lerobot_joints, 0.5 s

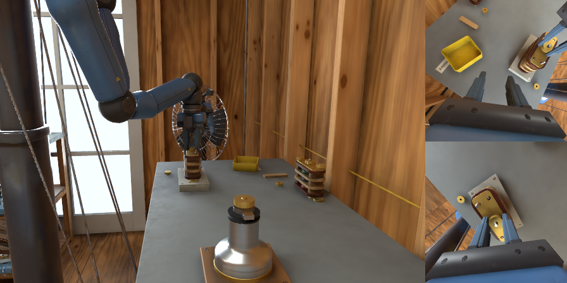R joints -47 17 89 0 -106 159, 387 119 987, 0 0 -100, 93 -36 0, 29. L joints 30 5 103 37 -108 95, 461 290 1014, 23 -52 -82, -91 -41 0, 45. Torso joints 832. Base. Camera 312 -972 1227, 13 97 -20, 99 -14 0
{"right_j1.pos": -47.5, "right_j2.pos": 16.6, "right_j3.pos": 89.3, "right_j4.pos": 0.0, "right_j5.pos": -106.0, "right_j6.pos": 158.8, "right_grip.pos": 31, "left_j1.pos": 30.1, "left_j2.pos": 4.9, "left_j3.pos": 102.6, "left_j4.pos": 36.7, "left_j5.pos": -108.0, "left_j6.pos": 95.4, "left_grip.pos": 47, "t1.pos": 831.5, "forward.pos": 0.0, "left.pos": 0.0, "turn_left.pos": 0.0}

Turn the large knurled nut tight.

{"right_j1.pos": -47.5, "right_j2.pos": 16.6, "right_j3.pos": 89.3, "right_j4.pos": 0.1, "right_j5.pos": -106.0, "right_j6.pos": 162.9, "right_grip.pos": 46, "left_j1.pos": 30.1, "left_j2.pos": 4.9, "left_j3.pos": 102.6, "left_j4.pos": 36.7, "left_j5.pos": -108.0, "left_j6.pos": 95.4, "left_grip.pos": 47, "t1.pos": 831.5, "forward.pos": -0.1, "left.pos": 0.0, "turn_left.pos": 0.0}
